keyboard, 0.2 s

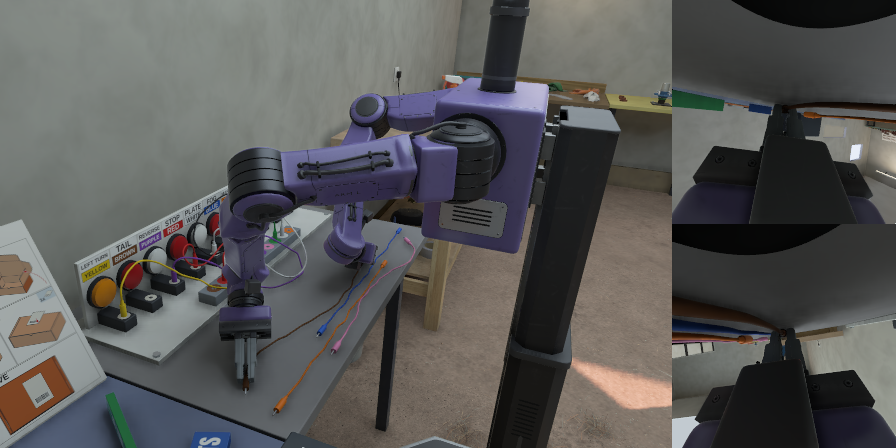R 100 615 1215, 30 54 78, -93 0 35, 9. L -137 615 734, 12 55 -83, 99 0 14, 8. Base. Camera 634, 2 40 92, 100 -4 0

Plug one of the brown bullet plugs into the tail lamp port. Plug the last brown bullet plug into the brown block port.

R> a1 r8 s2 k1 e1 j1 x9 L> r7 w2 i1 x8
